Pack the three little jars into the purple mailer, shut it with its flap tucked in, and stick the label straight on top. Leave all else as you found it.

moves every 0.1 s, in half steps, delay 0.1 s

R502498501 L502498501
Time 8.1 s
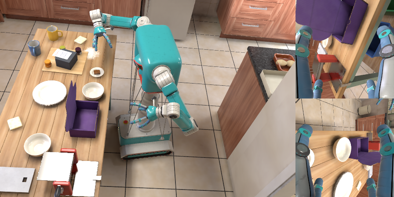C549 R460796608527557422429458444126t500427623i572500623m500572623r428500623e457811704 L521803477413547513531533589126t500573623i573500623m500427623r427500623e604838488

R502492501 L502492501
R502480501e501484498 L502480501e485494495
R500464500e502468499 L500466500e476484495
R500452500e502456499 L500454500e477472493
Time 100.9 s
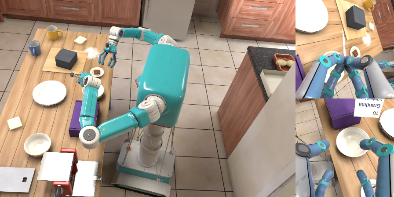C549 R467804573476565428447554566069t500458623i541500623m500541623r458500623e529803659 L442794526460560570459420544000t500506621i508500623m500493622r493500623e467780422

Lt500492496i490504495m499509495r512500493 B495551556
Lt500493496i491504496m499508496 B495554551
Li492504496m499508496 B495556546
Li492504496m499508496 B496558537
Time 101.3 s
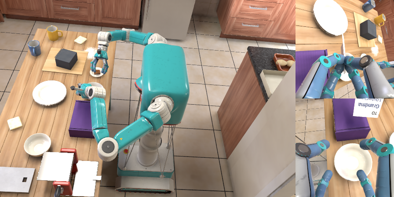C549 R458804556490565424435554554069t500458623i541500623m500541623r458500623e501803652 L443794506447559560451420536000t500506621i508500623m500493622r493500623e489780408

Lt500492495i491504494m499509495 B495560529
Li491504495m499508495 B495561527
Li490504494m499510494r513500492 B496561539
Lt500493496i492504496m499508496r511500494 B498561543
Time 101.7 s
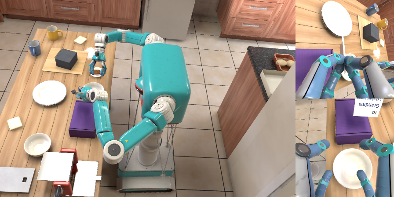C549 R457804552494565424433554551069t500458623i541500623m500541623r458500623e494802649 L444794501444560558449420533000t500506621i508500623m500493622r493500623e496780405

Li492504496m499508496 B501562525
Lt500492495i491504495m499509495r512500493
L505494506t500492496i492504496m499508496
R506496502 Li492504496m499508496
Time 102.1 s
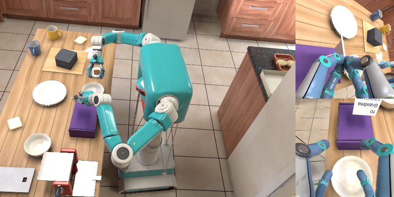C549 R456804546499565424430554547069t500458623i541500623m500541623r458500623e485803645 L446794495441560554447420530000t500506621i508500623m500493622r493500623e506780401

Li492504496m499508496
Li492504495m499508495
Li491504495m499508495
Li492504495m499508495
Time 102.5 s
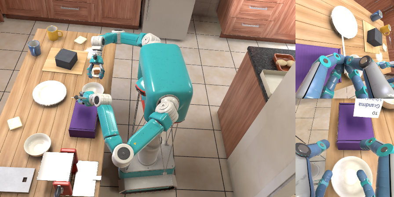C549 R456804546499565424429554546069t500458623i541500623m500541623r458500623e485803645 L446794494440560554447420530000t500505622i508500623m500493622r493500623e507780401

Li492504496m499508496
Lt500492495i492504496m499508496
Rt500501500i499500500m500499500r501500500 Li492504496m499508496 B500500500
R495504480504500501500t500509500i491500500m500491500r509500500 L508506500499500502500i492504496m499508496
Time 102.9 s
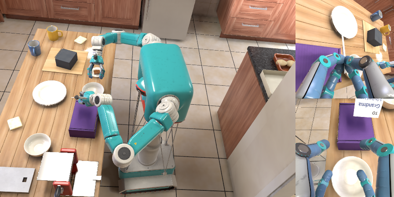C549 R456804546499565424430554547069t500458623i541500623m500541623r458500623e485803645 L446794494441560554447420530000t500505622i508500623m500493622r493500623e507780401

R490512447508500500500t500512500i488500500m500488500r512500500 L520520497496498505500i491504495m499509495
R471524435513504500500t500512500i488500500m500488500r512500500 L516534511494502507500i491504495m499509495
R463530435511504497500t500512500i487500500m500488500r512500500 L505540512494502507500i492504496m499508496
R473526429511502499500t500511500i488500500m500489500r513500500 L517536505493500508500i492504496m499508496
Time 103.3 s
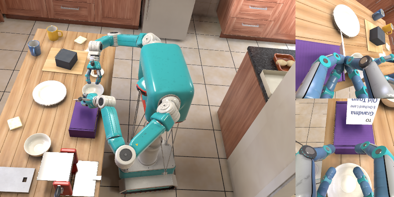C549 R451809535499570428430551550045t500471623i530500623m500530623r469500623e478802636 L449799495438559552450419532000t500505622i508500623m500493622r493500623e509783401

R485518425510500501500t500505499i493500498m500493498r507500498 L530530498493498508500i492504496m499508496
R484516427510500501500t500513495i481500492m500481492r519500492 L522522496496498505500i492504495m499508495
R480518434510500501500t500503499i495500498m500495499r505500498 L505512497i492504495m499508495
R486510456508500502500t500509497i487500495m500488496r513500495 Li492504496m499508496
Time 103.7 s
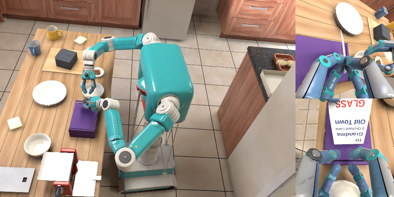C549 R446814520499575434431547555017t500484621i514500620m500514619r485500620e470801620 L453806495435557550454418534000t500505622i508500623m500493622r493500623e509789401

R499500483t500495503i507500504m500507504r493500504 L504496499i492504496m499508496
R505496497r494500504 Li492504496m499508496
Li492504496m499508496
Rm500503501 Li492504496m499508496
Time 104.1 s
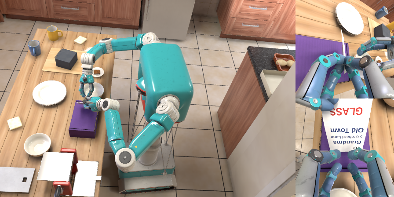C549 R445815516498577436430545556023t500481623i517500622m500518622r482500622e468800614 L453806495435557550454418534000t500505622i508500623m500493622r493500623e510789401

Li492504496m499508495
Rr499500500 Li492504496m499508495
R501496502 Li492504496m499508496
Li492504496m499508496
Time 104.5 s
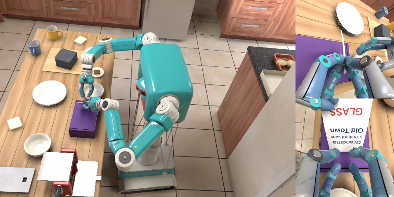C549 R445815516498577436430545556026t500480624i520500623m500519623r481500623e468800614 L453806495435557550454418534000t500505622i508500623m500493622r493500623e510789401

Li492504496m499508496
Li492504496m499508496
Li492504496m499508496
R502498499 L502502499498500499500i492504496m499508496
R503506490 L502522499494498500500i492504496m499508495
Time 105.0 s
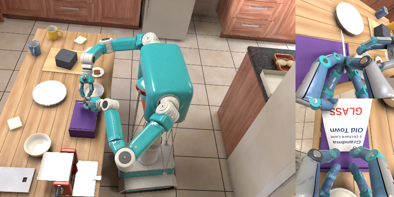C549 R445815516498577436430545556026t500480624i520500623m500519623r480500623e468800614 L453806495435558550454418534000t500505622i508500623m500493622r493500623e510789401

R503514484 L505538497490498499500i492504496m499509495
R502518480 L505540489i492504496m499508496
R502518480 L502534478i492504496m499508496e523508484
R504516480500500500500 L502532473i492504496m499509495r512500493
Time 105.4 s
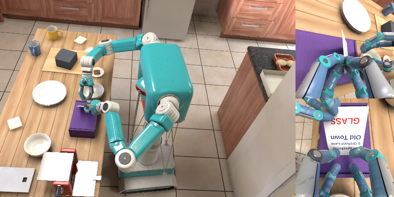C549 R445818512498577436430545556026t500480624i520500623m500519623r480500623e468801612 L453814493435560547453420538000t500505622i508500623m500493622r493500623e511792401

R504516480 L503534476i492504496m499509495
R502516480 L502536480i492504496m499509495
R501516482500500500500 L502536480i492504495m499509495
R503518482 L501536482i492504495m499509495
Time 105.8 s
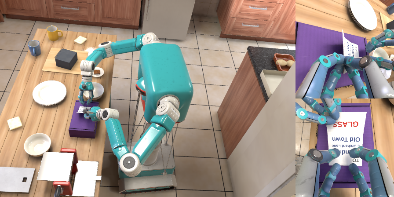C549 R445823508498577436430545556026t500480624i520500623m500519623r480500623e468803608 L453822488435560546453420538000t500505622i508500623m500493622r493500623e517795397

R503518482 L503530484i492504496m499509495
R503518484 L503518490i492504496m499508495
R502520486 Li492504496m499508495
R501520488 Li492504496m499508495
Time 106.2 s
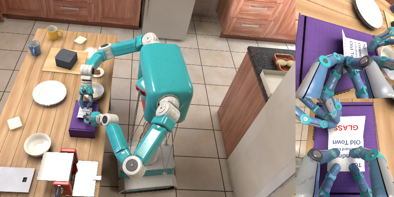C549 R445827504499577436430545556026t500480624i520500623m500519623r480500623e468805605 L453827485435560547453420537000t500505621i508500623m500493622r493500623e521798396

R501518490 Li492504496m499509496
R502510486 Li492504496m499509496
R504506480 Li492504496m499509496
R502502478 Li492504496m499509495
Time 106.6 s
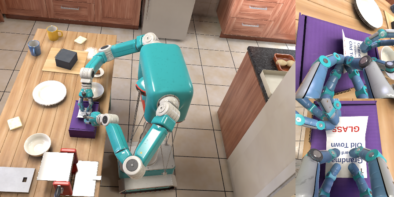C549 R445830501499577436430545556024t500480624i520500623m500517622r481500623e469806603 L453827485435560547453420537000t500505621i508500623m500493623r493500623e521798396

R501502475m500503502 Li492504496m499509495
R501504475m500504502r498500501 Li492504496m499509495
R500504477m500505502 Li492504496m499509495
R502504486r497500502 Li492503496m499509495
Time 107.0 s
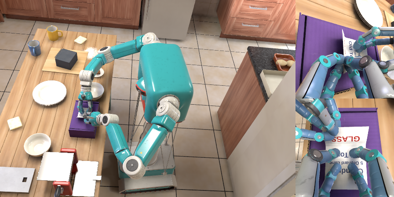C549 R445831496499577436430545556023t500480624i520500623m500517622r482500622e468806598 L453827485435560546453420537000t500505621i508500623m500493623r493500623e521798396

Rm500506503r496500502 Li492503496m499509495
Rm500507503 Li491504496m498509495
Rr495500502 Li492503496m499509495
Rm500508503 Li492503496m499509495
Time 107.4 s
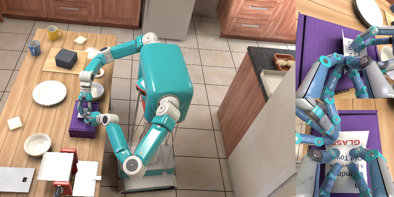C549 R445830495498577436430545556023t500480624i520500623m500517622r482500622e468805597 L453827485435560546453420537000t500505622i508500623m500493623r493500623e521798396

Rr494500502 Lt500493495i492503496m499508495r511500494
R502506499m500509504 L501496498t500496498i496502498m499504498r505500497
R501508498m500510504 L499494496t500501500i501500500m500499500r499500500
R501510498r493500503 L499492496t500502500i502500500m500498500r498500500
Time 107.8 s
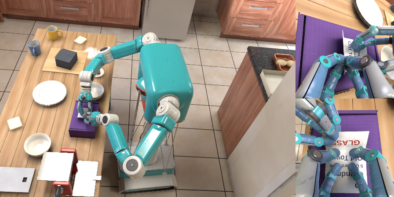C549 R445830495498577436430545556024t500480624i520500623m500517622r482500622e468805597 L453827485435560547453420537000t500506622i508500623m500493623r492500623e521798396

Rm500511504 L500492494t500503500i503500500m500497500r498500500
L500492494t500503500i504500500m500497499r497500500
Rm500512504r493500503 L502492494t500506501i507500500m500495499r494500500
Rm500512504 L503494490t500506501i505500500m500496498
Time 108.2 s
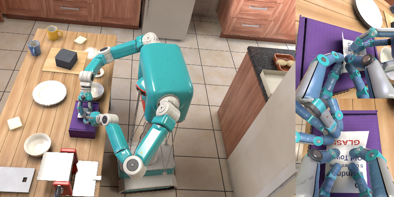C549 R445830495498576436430545555024t500480624i520500623m500517622r482500623e468805597 L453826484435560546453420537010t500510622i512500623m500486624r489500623e521797395

Rm500513504r492500503 L503496482t500505501m500498498
L503496476
Rm500513504 L503494474t500502500m500503497
Rm500514504 L503494474t500501500r499500500e515476486
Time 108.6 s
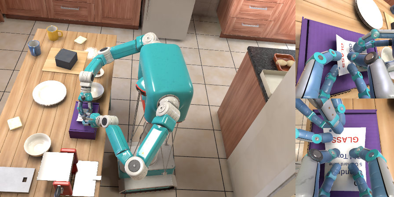C549 R445830494499576435430546555024t500480624i520500623m500518623r481500623e468805596 L453826481435560547453420537023t500515623i516500623m500479625r485500623e523795394

Rr492500502 L502494473m500506496
Rm500515504r492500502 L500494477m500507497
Lm500508496
Rm500515504 L502496492m500508496
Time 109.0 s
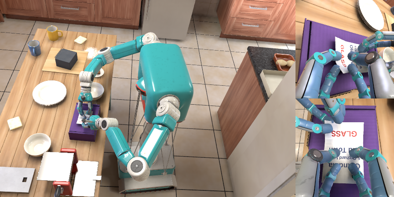C549 R445830494499576435430546555024t500480624i520500623m500518623r481500623e468805596 L453826478435560547453420537023t500516623i516500623m500480624r484500623e526792391

Rm500516504 Lm500508496
hold
L502492501m500507497
Rm500517504 L502486507m500507497
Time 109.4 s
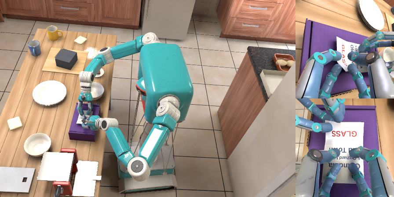C549 R445830494498576435430546555024t500480624i520500623m500518623r481500623e468805596 L453826477435560547453420537020t500516623i516500623m500483623r484500623e526792391

Rr492500502 L502484515m500501500
L501484519m500497502
Rm500518504 L501484519
L499484516m500497502
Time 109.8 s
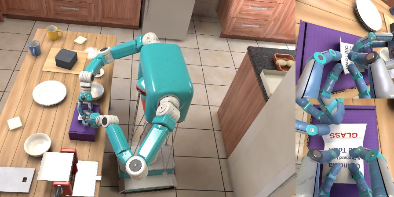C549 R445830494498576435430545555024t500480624i520500623m500518623r480500623e468805596 L453822480435560547453420537017t500516623i516500623m500486622r484500623e524792392

L500484513
Rm500519504 L501482504
Rr492500503 L501482498
L499484496
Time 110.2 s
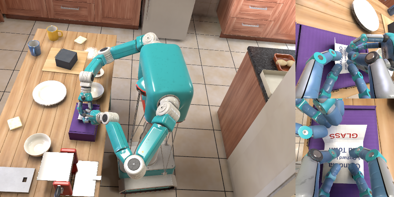C549 R445830494498576435430545555025t500480624i520500623m500518623r480500623e468805596 L453819482435560546453420538019t500516623i516500623m500484623r484500623e521791393

Rm500520504 L499484496
L499484496
L500484494
L500484494
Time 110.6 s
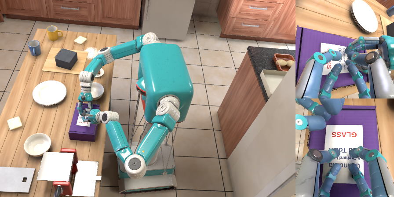C549 R445830494498576435430545555026t500480624i520500623m500519623r480500623e468805596 L453816481435560546453420538019t500516623i516500623m500484623r484500623e522788392

Rm500520504 L499486498
hold
hold
L500500500
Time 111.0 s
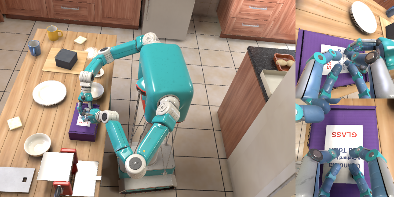C549 R445830494498576435430545555026t500480624i520500623m500519622r480500623e468805596 L453814480435560546453420538019t500516623i516500623m500484623r484500623e522787392

Rm500520505
hold
L498500499
Rr493500502
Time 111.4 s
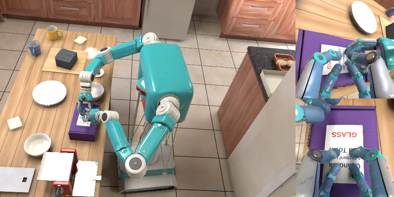C549 R445830494498576435430545555026t500480624i520500623m500519623r480500624e468805596 L453815480435560546453420538019t500516623i516500623m500484623r484500623e522787392

hold
hold
R506510500 L501488475t500505500i505500500m500495500r495500500
R515508492 L503476449t500514500i513500500m500486500r487500500e542452471
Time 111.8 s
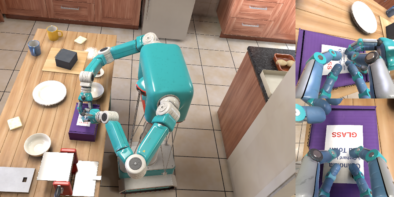C549 R445830494498576435430545555026t500480624i520500623m500520623r480500624e468805596 L453815480435560547453420538019t500516623i516500623m500484623r484500623e522787392

R518508482e507510483 L504472437t500521500i521500500m500479500r479500500
R518510474r497500501 L506474437t500520500i521500500m500479500r479500500
R513512464m500513504r499500500 L506478431500504500500
R506512460m500511504r501500500 L509480428500510500500
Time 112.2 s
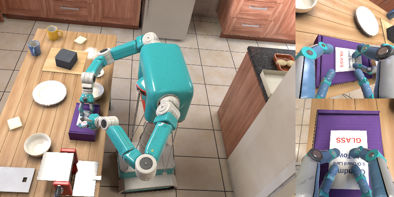C549 R448829491498577436430544556032t500480624i520500623m500525624r475500625e468805593 L454810466435560547453420538062t500538623i537500624m500463624r463500624e532776386

R502514457m500510504r502500499 L510482424500512500500
R502512457m500510504r503500499 L510482422500512500500
R502510457r503500499 L510484422500514500500
R499510460m500511503r503500499 L511484426500514500500
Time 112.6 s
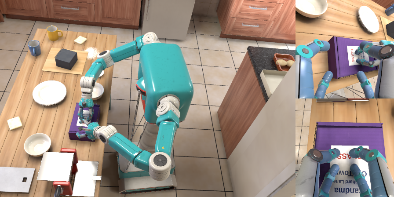C549 R448830482498577436430545556029t500480624i520500623m500522624r477500624e469804585 L456806450439560552457420542070t500542623i541500623m500459623r459500623e546764382

R493510467m500511503 L507488454
R485508475m500511503
R475508486m500511503r501500500
R472506496m500511503
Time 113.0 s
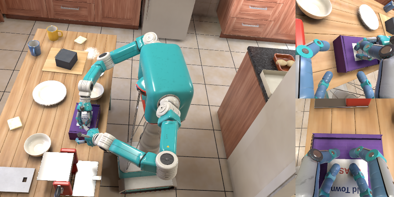C549 R446830476499577436430545556027t500480624i520500623m500520624r479500623e469802578 L457804442442560555459420544070t500542623i541500623m500459623r458500623e552760382

R479492502
R490478505
R496468507
R500464506m500500499
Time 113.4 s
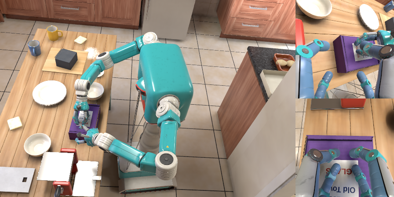C549 R442827476499577436430545556035t500480624i520500623m500529626r480500623e468799577 L456805443442560555459420544070t500542623i541500623m500459623r458500623e552760382

R501476504m500492497
Rm500491497
R502496501m500493498
hold
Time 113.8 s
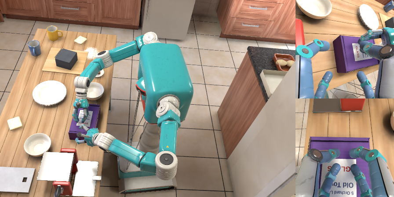C549 R442824477499577436430545556029t500480624i520500623m500523624r480500623e467797578 L456804443442560555459420544070t500542623i541500623m500459623r458500623e552760382

hold
hold
hold
L504496501
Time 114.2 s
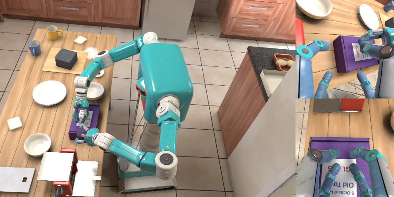C549 R442824477499577436430545556027t500480624i520500623m500520623r480500623e467797578 L456805443442560555459420544070t500542623i541500623m500459623r458500623e552760382

hold
hold
hold
R506476529498502499500t500492500i508500500m500508500r492500500
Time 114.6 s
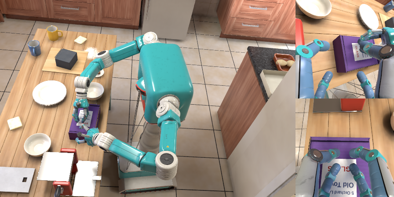C549 R442824477499577436430545556027t500480624i520500623m500520623r480500623e467797578 L457804443442560555459420544070t500542623i541500623m500459623r458500623e552760382

R510454559t500484500i517500500m500516500r484500500e489506559
R513452583496504501500t500480500i521500500m500520500r480500500
R517460591494506500500 L502496501
R518466595492506500500
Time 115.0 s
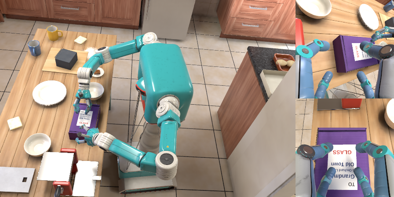C549 R444816490497575434432547556060t500462624i536500623m500536624r464500624e466798589 L457804443442560555459420544070t500542623i541500623m500459623r458500623e552760382

R518470601492504498500i503500500
R520472604492502498500i501500500
R520474602492504498500
R520478602492504500500e534516596
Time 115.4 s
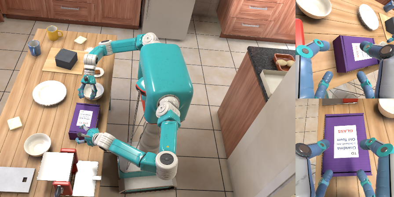C549 R448809512495571429434551555070t500458624i541500623m500541623r459500623e467801611 L457804443442560555459420544070t500542623i541500623m500459623r458500623e552760382

R521478598491504502500e541514589
R522480588491504502500
R522482575491504502500
R513490541
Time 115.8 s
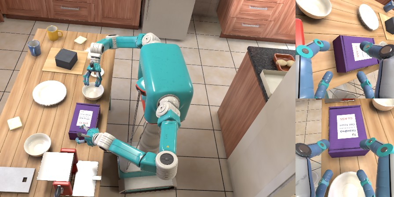C549 R453805533491566425435554554070t500458624i541500623m500541623r459500623e476804631 L457804443442560555459420544070t500542623i541500623m500459623r458500623e552760382

R505496512
R500498500500500500500
R500498500
hold
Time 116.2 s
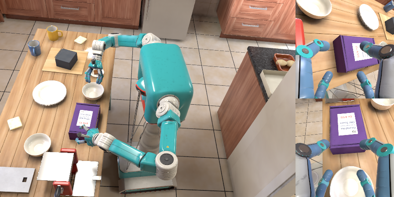C549 R454804536490564424436554554070t500458624i541500623m500541623r459500623e480804637 L457804442442560555459420544070t500542623i541500623m500459623r458500623e552760382

hold
hold
hold
hold
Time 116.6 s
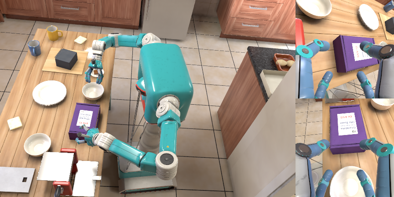C549 R454804536490564424436554554070t500458624i541500623m500541623r459500623e480804637 L457804443442560555459420544070t500542623i541500623m500459623r458500623e552760382

hold
hold
hold
hold
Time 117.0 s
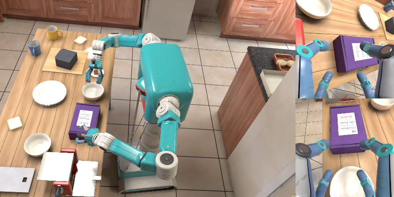C549 R454804536491564424436554554070t500458624i541500623m500541623r459500623e480804637 L457804443442560555459420544070t500542623i541500623m500459623r458500623e552760382

done
